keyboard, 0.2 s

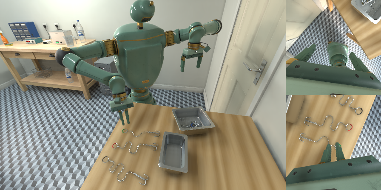R -115 511 510, 14 91 -40, -95 1 -32, 15. L 278 358 805, 0 100 0, -92 0 -39, 110. Camera 585, -3 56 83, 100 5 0

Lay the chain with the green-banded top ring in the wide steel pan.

R> a19 f14 k1
